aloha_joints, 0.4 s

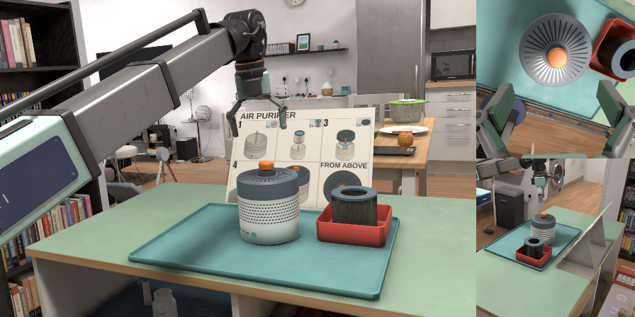R joints 8 109 167 168 0 -101 145, 824 -114 258, 14 -2 -99, 45 -89 8, 96. Torso joints 532. Camera -44 -493 405, 87 44 -21, 43 -90 -8
[0.146, 1.907, 0.167, 0.168, -0.001, -1.763, 2.522, 1.00, 0.532]

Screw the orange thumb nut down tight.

[0.145, 1.954, 0.133, 0.134, -0.005, -1.677, 2.280, 1.00, 0.532]
